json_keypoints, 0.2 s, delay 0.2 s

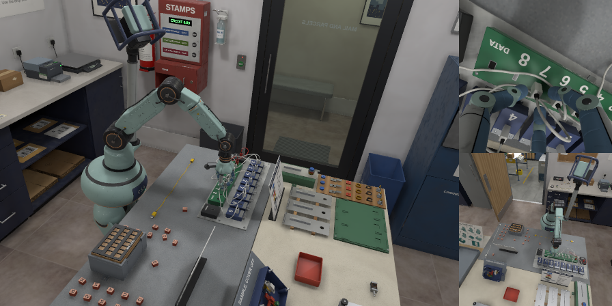R 517 88 954, 1 1 -100, 3 100 1, 31, tips 0 -20 147, 17 18 149, -18 18 149. Base. Camera 879 -1279 2023, -21 82 -53, 95 29 8
{"arm": {"points": [515.8, 86.9, 1073.5, 516.5, 62.4, 953.3, 517.9, 113.6, 953.8], "thumb": [0.0, -20.2, 147.1], "index": [17.5, 17.8, 148.6], "middle": [-18.3, 18.0, 148.8]}, "base": [0.0, 0.0, 0.000]}

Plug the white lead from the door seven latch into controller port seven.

{"arm": {"points": [515.8, 86.0, 1078.8, 516.3, 57.2, 958.6, 517.9, 117.1, 959.1], "thumb": [0.0, -28.0, 146.1], "index": [29.6, 20.5, 145.9], "middle": [-23.9, 13.6, 146.6]}, "base": [0.0, -0.1, 0.000]}
